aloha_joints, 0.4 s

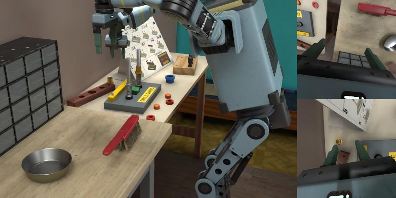R joints 119 4 -122 53 97 -83 -56, 636 -146 172, 9 -37 -93, -98 -22 -1, 48. L joints 9 122 23 101 122 -91 22, 408 438 404, 0 0 -100, 0 100 0, 110. Torso joints 455. Base. Camera -208 1657 786, 32 -86 -40, -94 -35 0
[0.149, 2.133, 0.399, 1.767, 2.138, -1.595, 0.379, 1.00, 2.085, 0.065, -2.121, 0.917, 1.697, -1.453, -0.979, 0.44, 0.455, 0.000, 0.000, 0.000]

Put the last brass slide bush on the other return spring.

[0.147, 2.133, 0.399, 1.767, 2.138, -1.593, 0.379, 1.00, 2.056, 0.157, -2.066, 1.000, 1.588, -1.260, -1.463, 0.44, 0.455, 0.000, 0.000, 0.000]
